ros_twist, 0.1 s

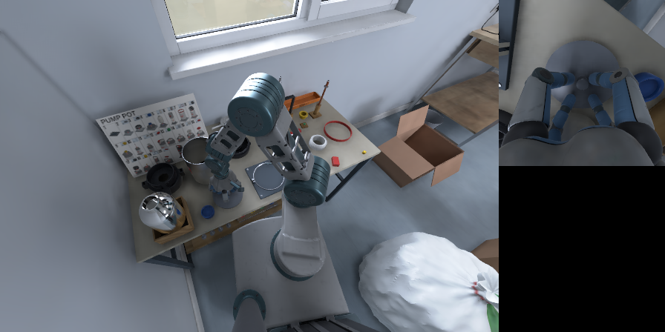R 367 212 29, 0 0 -100, 0 100 0, 42, tips 0 -30 158, 30 0 157, 0 31 158, -30 0 157. Base. Camera 9 153 783, 53 -8 -84, -14 -99 0

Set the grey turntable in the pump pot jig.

twist: {linear: {x: -0.003, y: -0.005, z: -0.020}, angular: {x: 0.00, y: 0.00, z: 0.00}}
gripper: {position: 0.042}
thumb: {thumb_x: 0.000, thumb_y: 0.000, thumb_z: 0.000}
index: {index_x: 0.000, index_y: 0.000, index_z: 0.000}
middle: {middle_x: 0.000, middle_y: 0.000, middle_z: 0.000}
ring: {ring_x: 0.000, ring_y: 0.000, ring_z: 0.000}
cmd_vel: {linear: {x: 0.000, y: 0.000}, angular: {z: 0.00}}
